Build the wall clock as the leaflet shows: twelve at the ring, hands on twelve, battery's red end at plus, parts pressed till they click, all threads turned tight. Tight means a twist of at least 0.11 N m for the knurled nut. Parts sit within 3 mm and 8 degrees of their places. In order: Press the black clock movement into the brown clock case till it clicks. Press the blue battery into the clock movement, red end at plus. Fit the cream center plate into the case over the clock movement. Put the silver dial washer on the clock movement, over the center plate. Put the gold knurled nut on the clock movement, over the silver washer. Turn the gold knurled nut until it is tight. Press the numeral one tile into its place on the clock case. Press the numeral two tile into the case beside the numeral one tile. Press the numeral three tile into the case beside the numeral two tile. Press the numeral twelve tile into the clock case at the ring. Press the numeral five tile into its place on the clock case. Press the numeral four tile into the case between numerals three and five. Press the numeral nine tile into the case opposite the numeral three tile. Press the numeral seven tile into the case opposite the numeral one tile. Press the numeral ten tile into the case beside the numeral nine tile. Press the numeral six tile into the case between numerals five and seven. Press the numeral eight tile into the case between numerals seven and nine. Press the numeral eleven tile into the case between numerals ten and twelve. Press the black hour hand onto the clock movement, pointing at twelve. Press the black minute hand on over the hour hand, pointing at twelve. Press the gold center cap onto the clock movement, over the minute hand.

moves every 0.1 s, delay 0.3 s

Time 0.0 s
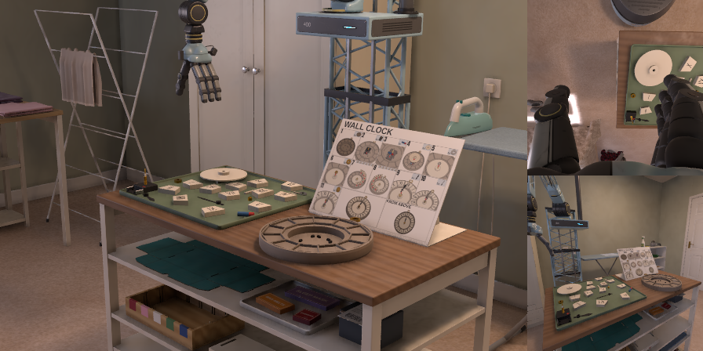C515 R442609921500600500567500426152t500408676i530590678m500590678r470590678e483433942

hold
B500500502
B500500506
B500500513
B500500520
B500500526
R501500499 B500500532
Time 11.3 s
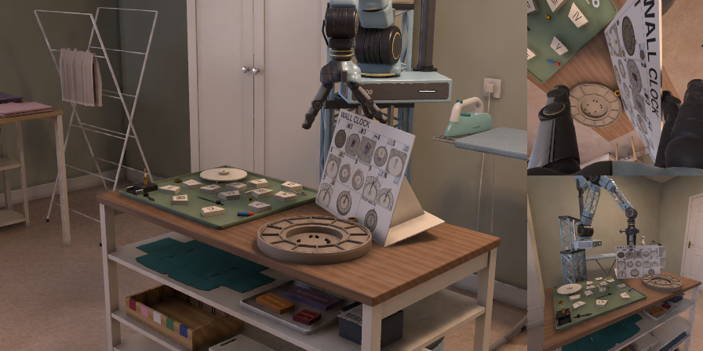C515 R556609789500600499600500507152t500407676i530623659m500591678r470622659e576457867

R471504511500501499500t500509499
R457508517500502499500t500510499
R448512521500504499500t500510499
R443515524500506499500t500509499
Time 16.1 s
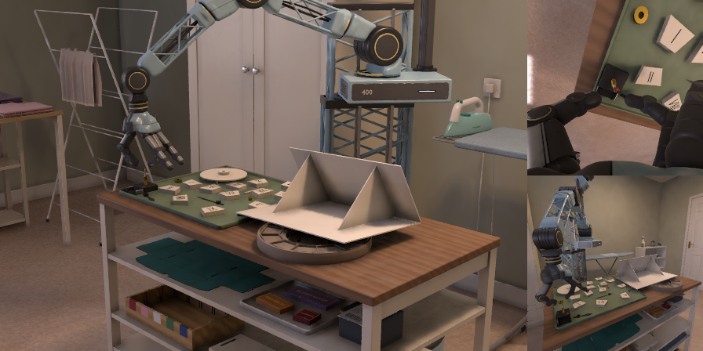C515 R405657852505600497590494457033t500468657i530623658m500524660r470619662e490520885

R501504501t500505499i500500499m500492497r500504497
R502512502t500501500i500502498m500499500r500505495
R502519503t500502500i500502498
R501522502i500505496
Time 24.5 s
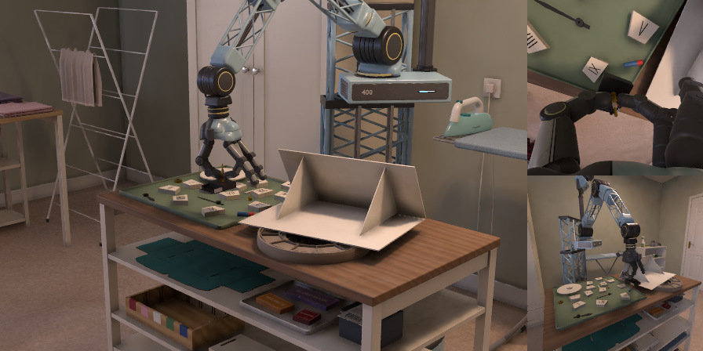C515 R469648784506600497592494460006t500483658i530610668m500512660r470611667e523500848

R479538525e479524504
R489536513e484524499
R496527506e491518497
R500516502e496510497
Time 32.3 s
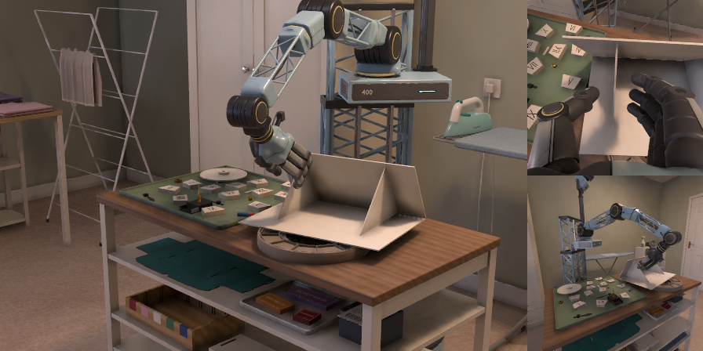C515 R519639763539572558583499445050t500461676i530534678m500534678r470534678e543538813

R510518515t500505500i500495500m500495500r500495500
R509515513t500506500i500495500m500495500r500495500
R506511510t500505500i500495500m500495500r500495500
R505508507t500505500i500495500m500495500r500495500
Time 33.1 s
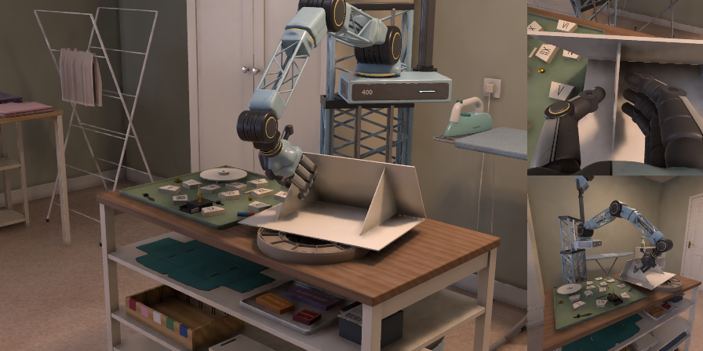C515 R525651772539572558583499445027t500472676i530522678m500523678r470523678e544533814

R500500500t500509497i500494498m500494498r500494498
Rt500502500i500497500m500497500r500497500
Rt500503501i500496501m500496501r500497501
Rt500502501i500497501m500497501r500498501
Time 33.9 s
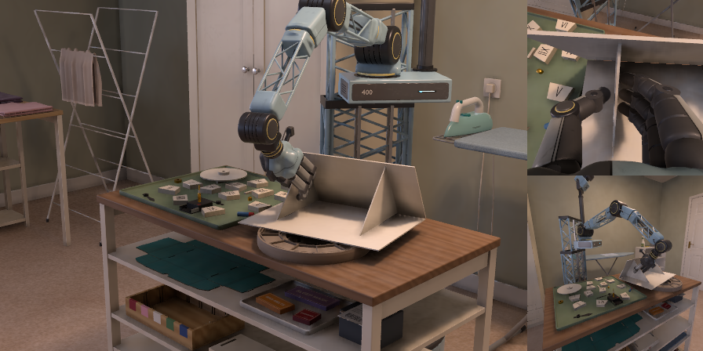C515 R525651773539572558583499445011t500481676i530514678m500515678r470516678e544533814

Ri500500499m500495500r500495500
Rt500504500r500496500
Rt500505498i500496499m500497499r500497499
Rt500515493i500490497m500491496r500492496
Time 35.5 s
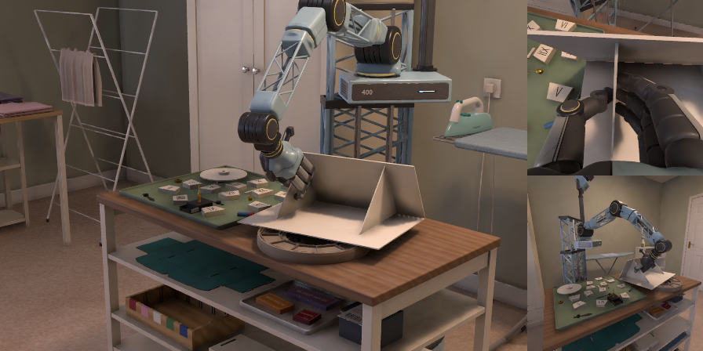C515 R525651773539572558583499445000t500488675i530507677m500508678r470508678e544533814

R501494500
R501495500
hold
hold
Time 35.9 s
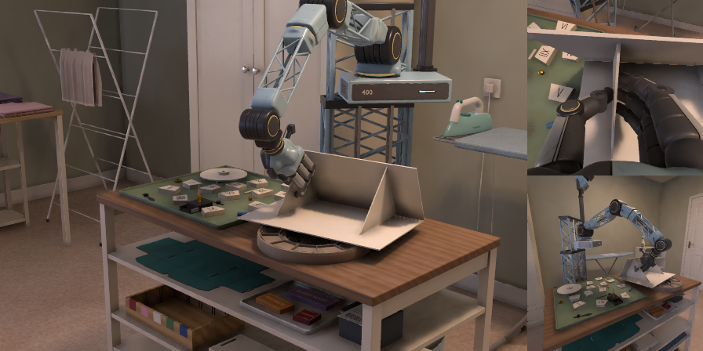C515 R526649773539573557583499444000t500488675i530508678m500508678r470508677e545530815

hold
R500499501500500501500
hold
R500498501499500500500e504496500
R501498501499500500500
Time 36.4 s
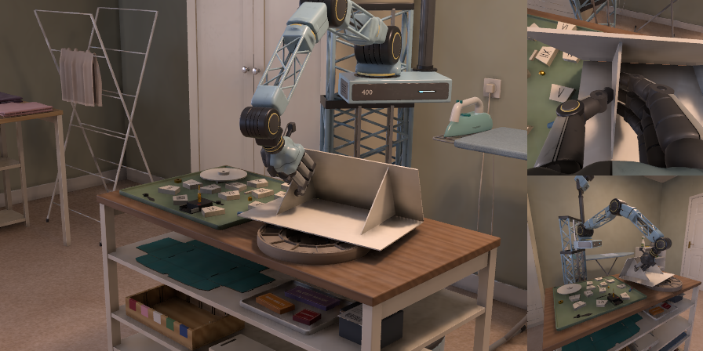C515 R526649773538573557583500444000t500488675i530508678m500508678r470508677e545529815

R503496500498501501500
R504495500497501502500i500484493r500487494
R507494501495502504500
R511493501493503505500
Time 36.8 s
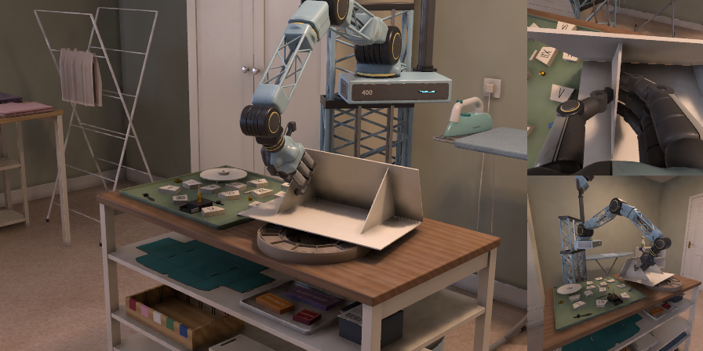C515 R526648773538574556583500444000t500488675i530508678m500508678r470508677e546527815

R515490501491504507500
R516489502490505508500
R516490503489505508500
R515491504489505508500
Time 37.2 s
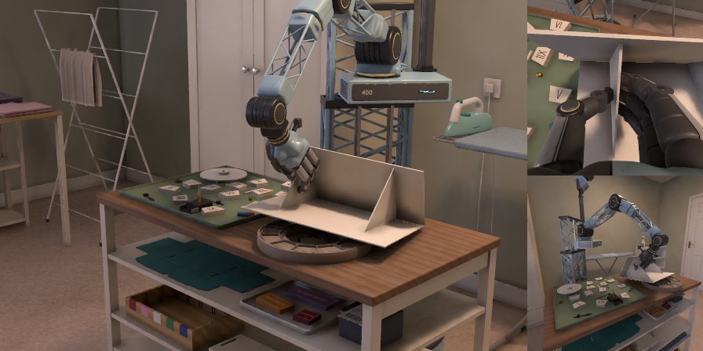C515 R530646773535580548581500441000t500488675i530507678m500508678r470508678e550514818

R514494505490504508500i500487494r500484492
R514496506490504508500
R514499507490504509500
R513500507489504510500
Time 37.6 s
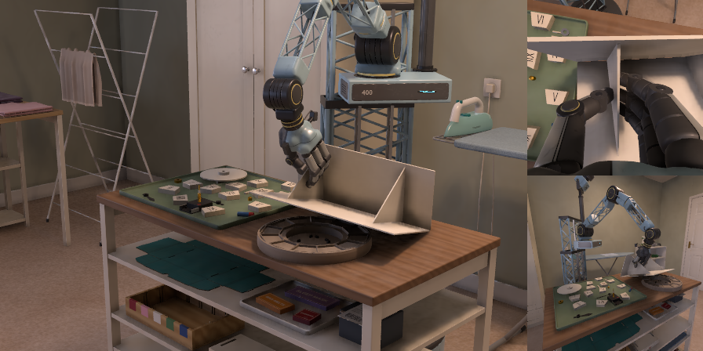C515 R537643774528590533576500435000t500488675i530505677m500508678r470510679e558498825

R514501507489503511500
R513501508489503511500i500489495r500482491
R514500509489502511500
R513498510489502511500
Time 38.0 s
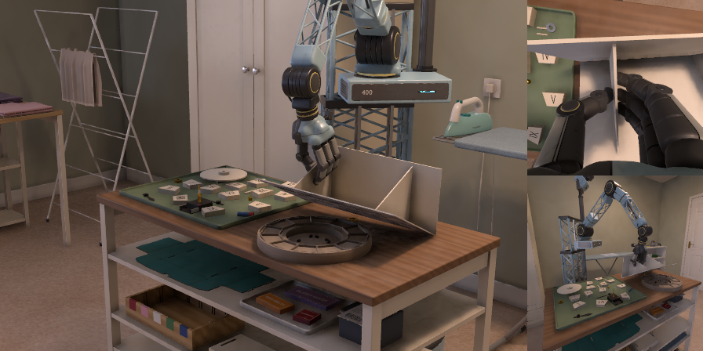C515 R543643777517597517573500431000t500488675i530505677m500508678r470510679e566486832

R513497511489502511500
R513497511489501512500
R513497511489501513500
R514498511489501513500
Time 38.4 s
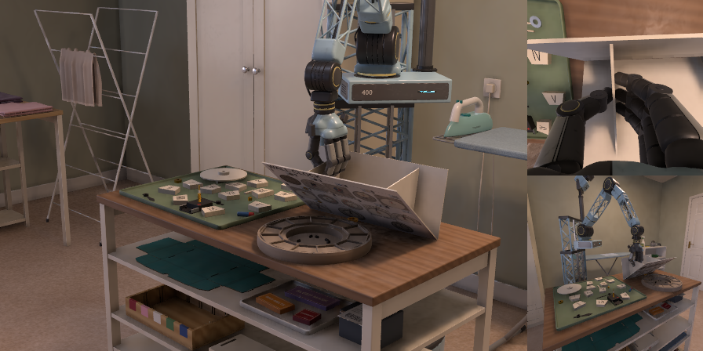C515 R548643780502600501571499429000t500488675i530505677m500508678r470510678e576476838

R513499511490501511500
R511500510491501510500
R510502509491500510500
R512503510491500511500
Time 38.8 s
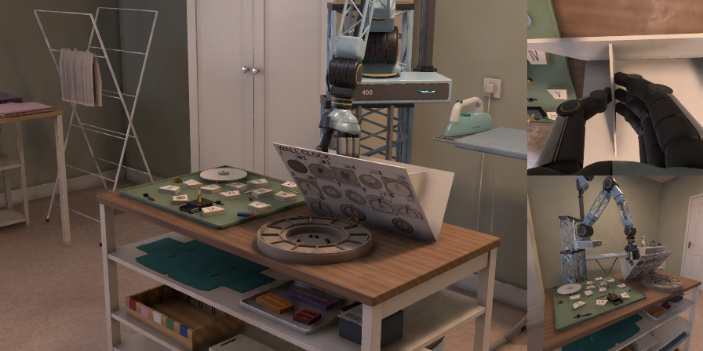C515 R553642785485598484570499428000t500488675i530505677m500508678r470510678e592471840

R512504511491501511500
R512505511490501512500e552516489
R512507511489501513500e553522486
R512509512489501513500e556529484
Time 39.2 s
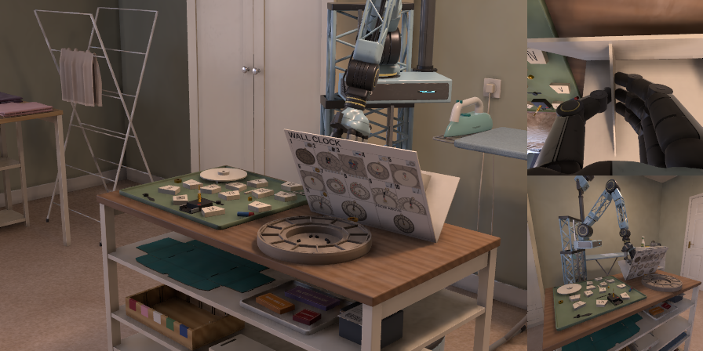C515 R558643789472591471570499428000t500487675i530505677m500508678r470510678e610473839

R512511512489500513500
R511511511489500513500
R510511510490501512500
R509511509491501511500
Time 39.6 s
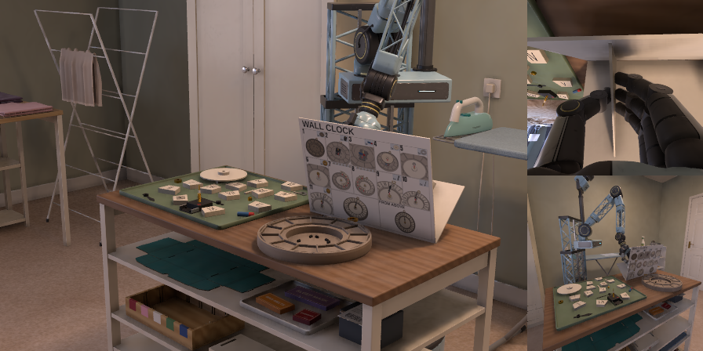C515 R563645793457579457570499428000t500487675i530506677m500508678r470509678e631483833

R507510508492500509500
R505508506494500507500
R504506504495501506500
R504505503496501504500
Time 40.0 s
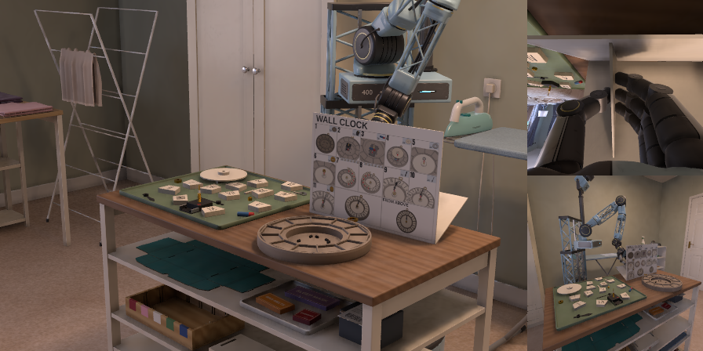C515 R567649797445565447570500428000t500487675i530506677m500508678r470509678e650500826

R502503502498500503500
R500501501
R500500501500501501500
hold
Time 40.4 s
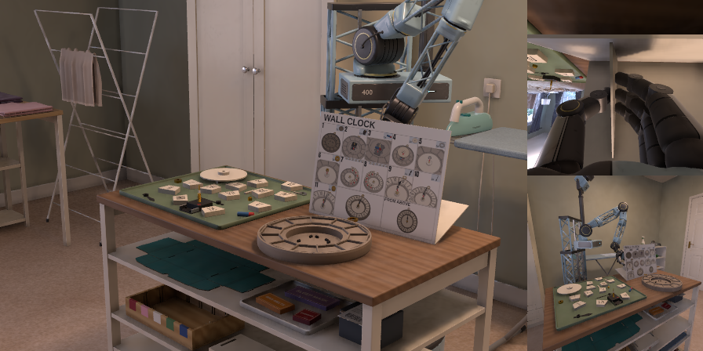C515 R569652799441557443570499428000t500487675i530506677m500508678r470509677e658508825

R500500500
hold
R500501500499500501500
R501502501
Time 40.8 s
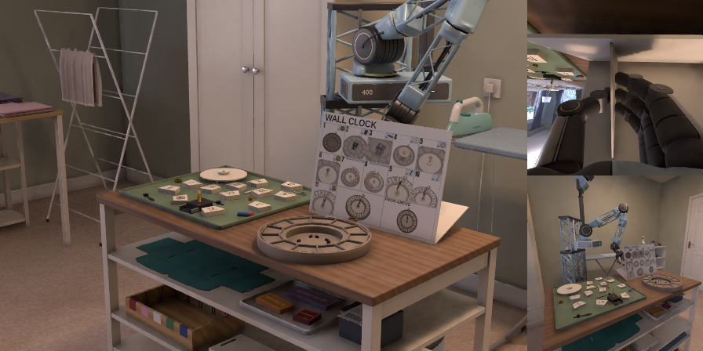C515 R569652799440556443569500428000t500487675i530506677m500508678r470509677e659509825

R503504502498501503500
R504505503496502505500
R506507503495502506500
R506508503494502506500
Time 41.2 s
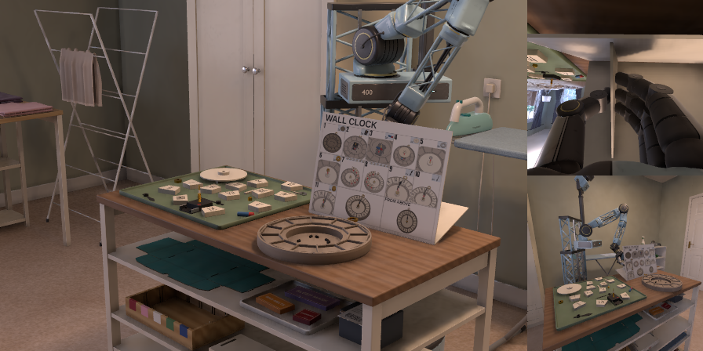C515 R569652799440555442569500428000t500487675i530506677m500508678r470509677e661512825

R506509504494501507500i500487494r500485493
R507510504494501507500
R507510504494502507500
R506510503494502507500
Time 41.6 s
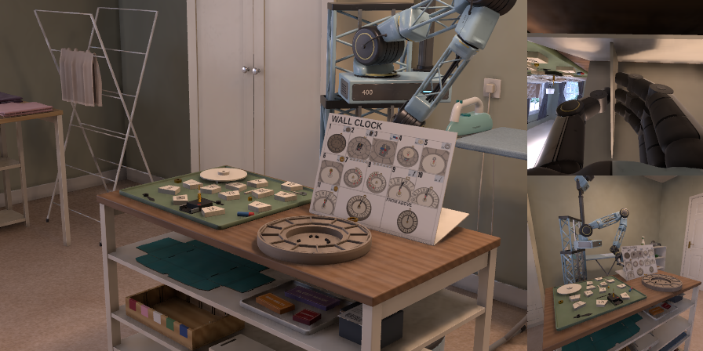C515 R571655801434545439568500426000t500487675i530507677m500508678r470509677e673526826

R505510502495502507500
R504509502495501506500
R503507502497501504500
R502504501498501502500
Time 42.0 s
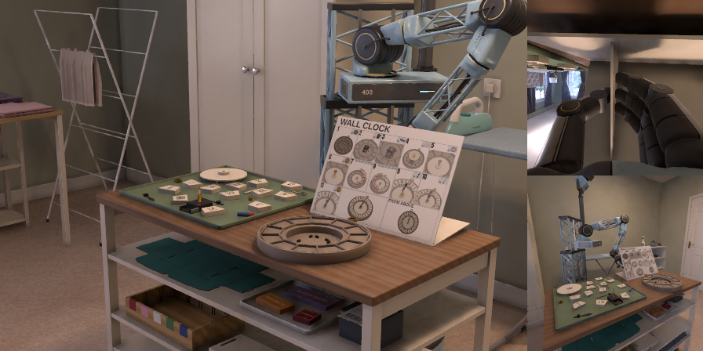C515 R574660802429532437566500425000t500487675i530507677m500508678r470508677e682541828

R501503500499501501500
R501503500
hold
hold
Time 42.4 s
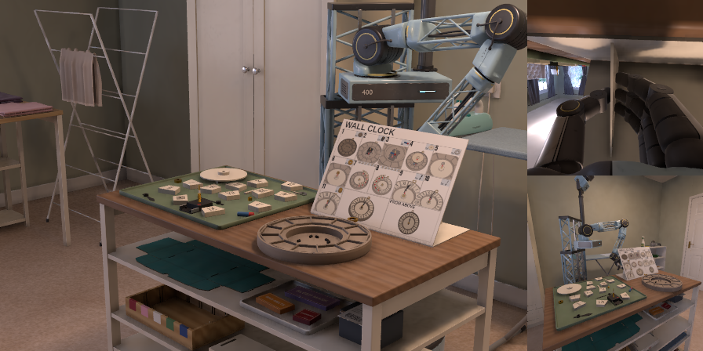C515 R575661803427525437565500424000t500487675i530507677m500508678r470508677e685547829

R501502500t500516493i500492497m500491497r500491497
Rt500503499i500498500m500498500r500498500
R501501500t500499500i500501500m500501500r500501500
R501501500
R503501502t500500499i500501499m500501499r500501499
R506499505t500500499m500501499r500501499
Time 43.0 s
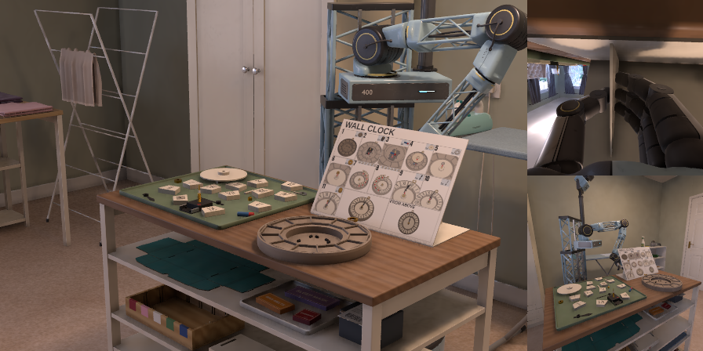C515 R575661803427525437565500424000t500485676i530507678m500508679r470509678e685546830

R510496509500499500500t500497499i500504500m500504500r500504500e505494506
R515494513t500492499i500512500m500510500r500508500e507490509
R520493515501500499500t500487500i500514501m500513501r500512501e509484514
R525493513502501497500t500487501i500515501m500514501r500513501
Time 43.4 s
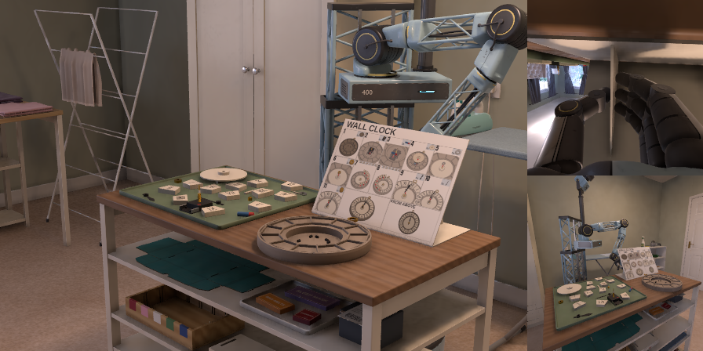C515 R578661805427525437566500424003t500484676i530509677m500510678r470511677e687545831

R528493503504500492500t500489501i500511501m500512501r500512501
R528494494506500488500t500495500i500507500m500507500
R528493490508500487500t500498500
R529492490508499486500
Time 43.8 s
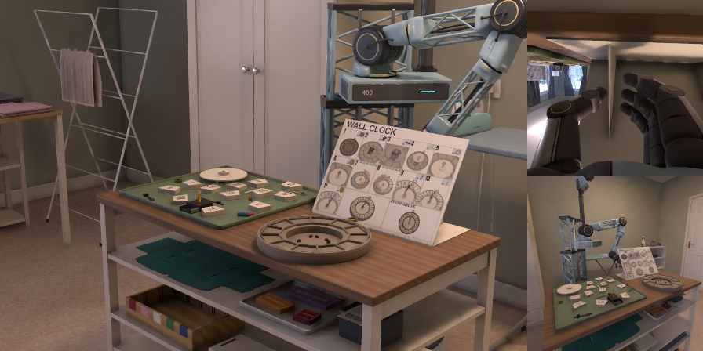C515 R589658809429531437566499425030t500471676i530525678m500525679r470524678e689534837

R529491492509498485500
R529491494510498485500
R527490496511498485500
R526490498511497485500
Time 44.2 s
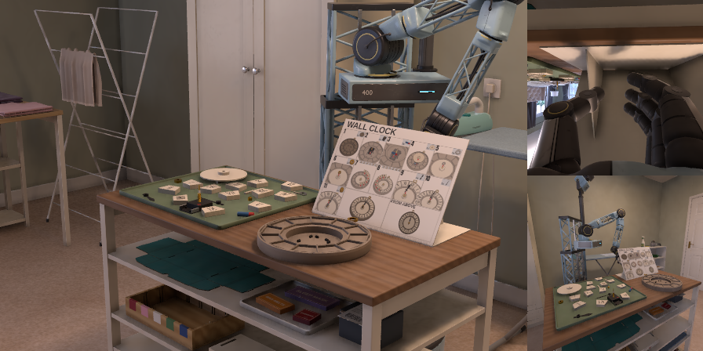C515 R602655805438552441566494425035t500469676i530528678m500528678r470528678e678509841

R523490500511496486500
R520490502512496487500
R516491505512497487500
R513491507512497487500
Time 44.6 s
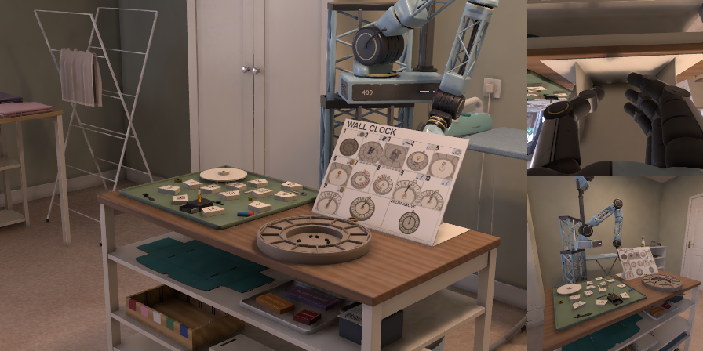C515 R613652804454572449568492427035t500469676i530528678m500528678r470528678e663488847

R509491508513497487500
R505491510514497488500
R501490512514497489500
R498490513514497489500
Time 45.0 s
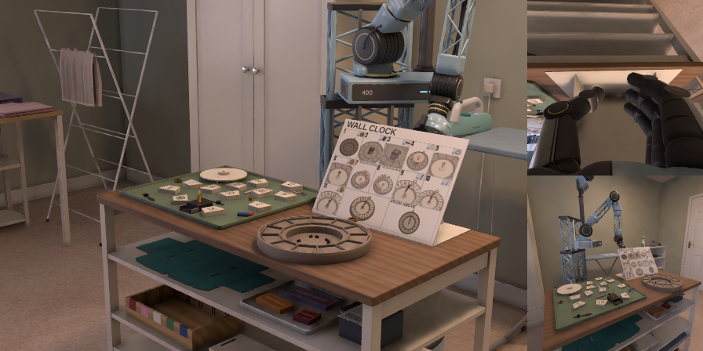C515 R620648808470587461570492429036t500469676i530528678m500528678r470528678e649474852

R494490514514498489500
R492489516514498490500
R488487518515498490500
R485486521515497490500
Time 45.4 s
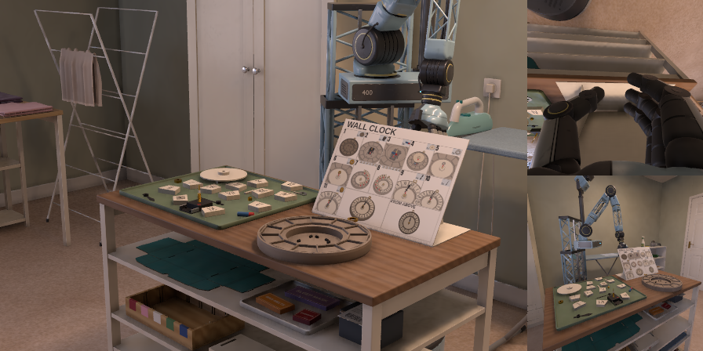C515 R620644814486597478572495431036t500469676i530528678m500528678r470528678e637465858

R479485522515497490500
R475483524515497491500
R472481526516497491500e483495501
R468481529516497492500e483496498
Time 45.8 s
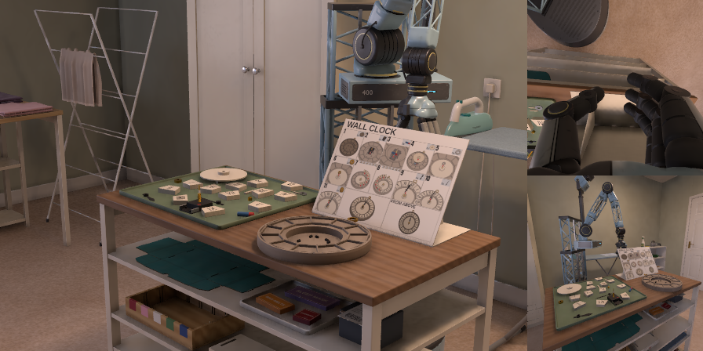C515 R614638823502600499575498434036t500469676i530528678m500528678r470528678e630461862

R464481529515497492500e481496496
R462481530513497493500e480498496
R461483530512496494500
R460486529511495495500
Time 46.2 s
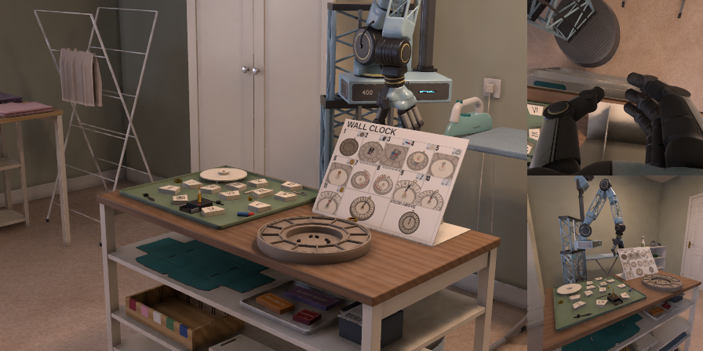C515 R602629835514597520578501438036t500469676i530528678m500528678r470528678e621458863

R457489527509495496500
R455491525507495497500
R454495523505494498500e483505488
R453499519503494498500e483507486
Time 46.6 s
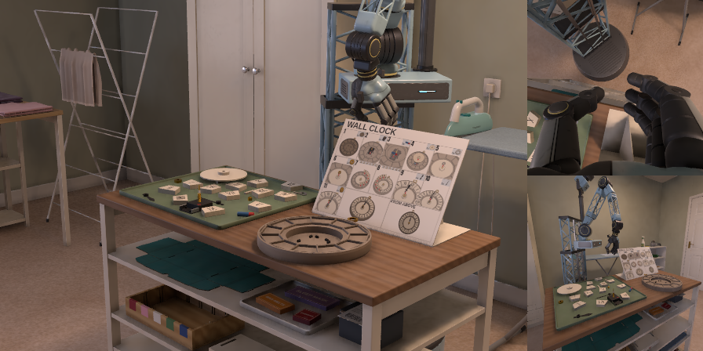C515 R585622848521592534582502443036t500469676i530528678m500528678r470528678e611457862

R451503513500494499500e480509484
R449507507498494501500e478509483
R449510500496495502500e477510482
R452511493495496502500
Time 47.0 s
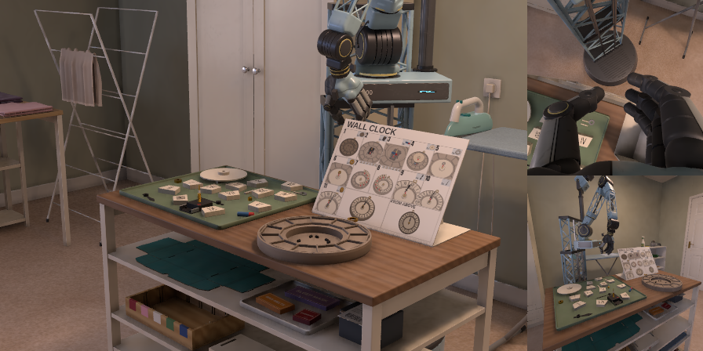C515 R565621856521590538587500451036t500469676i530528678m500528678r470528678e602459857

R452512487494498503500
R453512483493499503500
R455511479493500504500e475512488
R455510476492501504500e477511489
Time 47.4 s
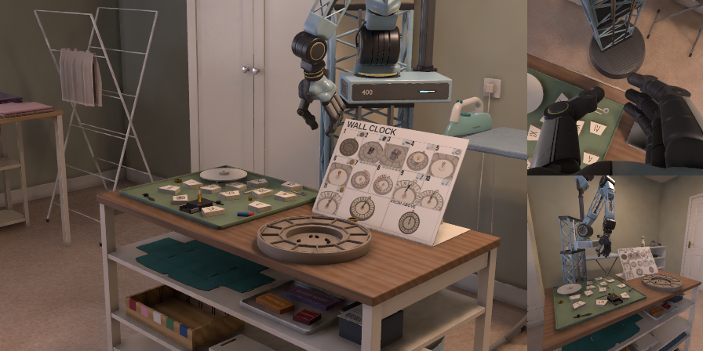C515 R544625854518593533590498456036t500469676i530528678m500528678r470528678e591464850

R457510475491501504500
R457510475491501504500
R456509475491502504500
R456508474491503504500e474511496
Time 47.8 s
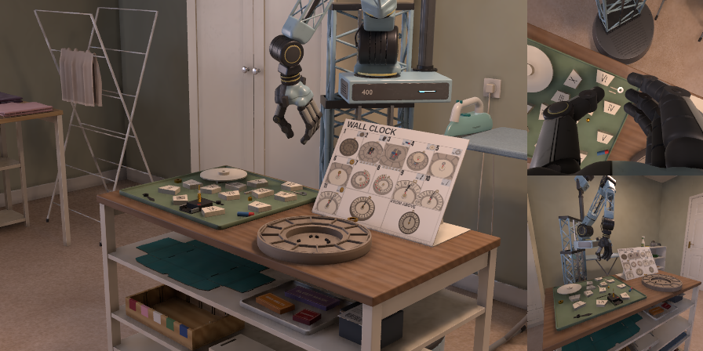C515 R525630843514597522589497455036t500469676i530528678m500528678r470528678e579469846

R457508475491503504500
R459507476492503505500
R462505480492503504500
R466504483493503504500
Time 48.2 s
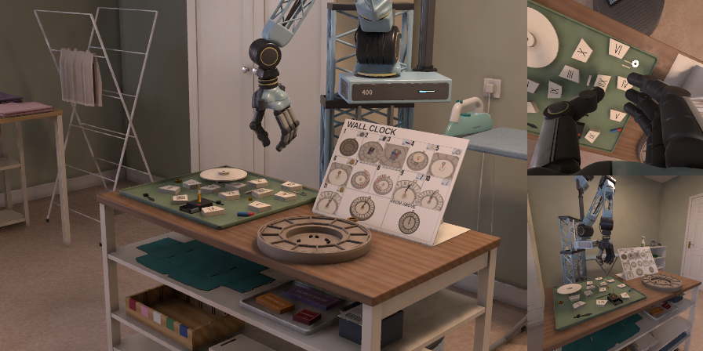C515 R506634832510599510588496453036t500469676i530528678m500528678r470528678e568474844

R470503486494503503500e483507500
R475503488495502503500
R485502493496501502500
R495501499
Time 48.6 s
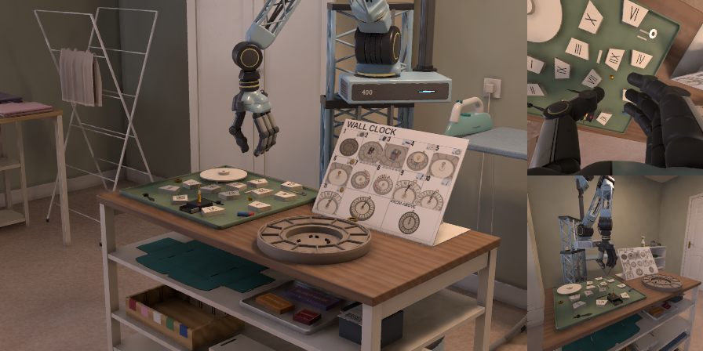C515 R491636824505600501586496449036t500469676i530528678m500528678r470528678e559478844

hold
R501500499
hold
hold
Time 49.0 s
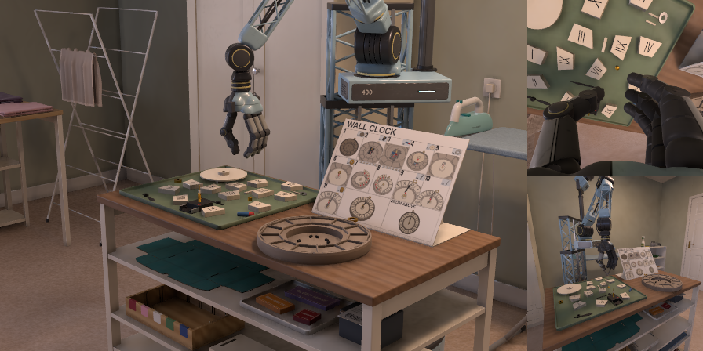C515 R487636822504600497586495449036t500469676i530528678m500528678r470528678e556478844

Rm500501500
Rt500492503i500512503m500508502r500512503
Rt500473506i500538505m500527505r500537505
Rt500454504i500571494m500545503r500570494
Rt500449499i500580480m500551498r500575482
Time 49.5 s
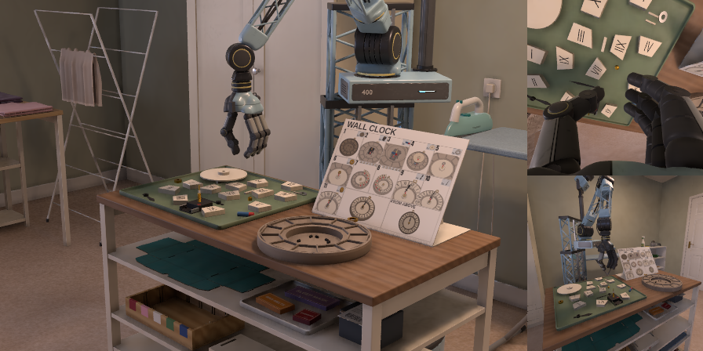C515 R487636822504600497586496449038t500468676i530530679m500530679r470530679e556478844

Rt500462496i500560475m500539495
Rm500522495r500527485
Rt500486495i500513490r500513491
Rr500508494
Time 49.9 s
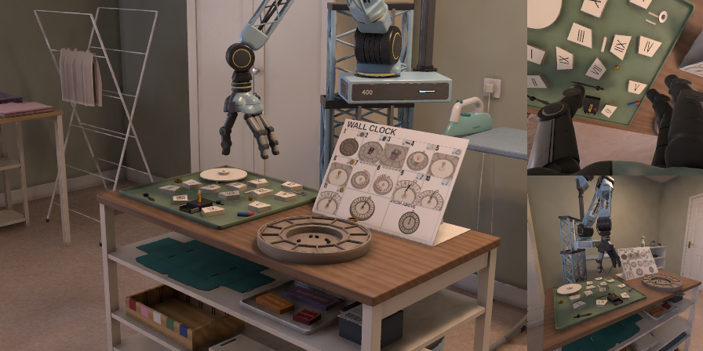C515 R487636822504600497586495449138t500420680i530612667m500582681r470607669e556478844

R499500500t500496498m500499500r500509493
R492502496t500503499m500496500
R484506491t500507500m500492500
R473513484t500510500m500490500r500502499
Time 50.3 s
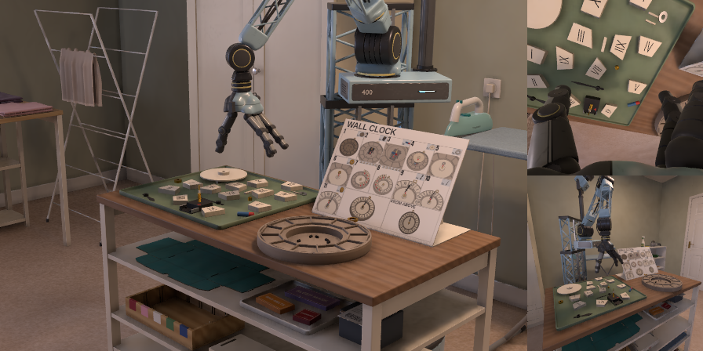C515 R487636822503600497586496449152t500408676i530625657m500590678r470620660e556478844

R463518479t500510500m500489500e476530484
R457521476499500499500t500510500m500489500e472537482
R454523474t500508499m500490499
R456524475t500506499m500490499
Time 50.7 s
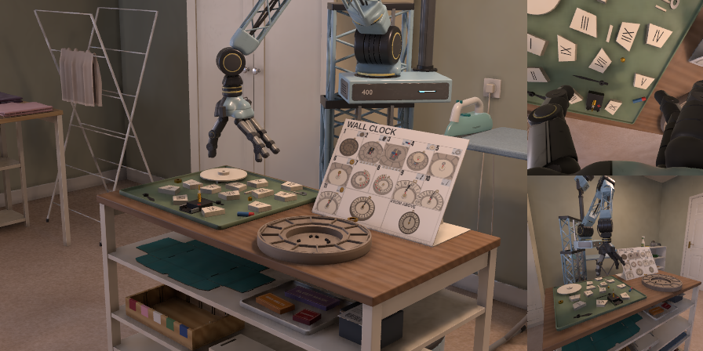C515 R476641816504600498586495449137t500418676i530625657m500578679r470625656e549487839

R461523478t500506500m500490500
R473519485t500507500m500489500
R485515491498500500500t500508500m500488500
R493509496t500509500m500488500
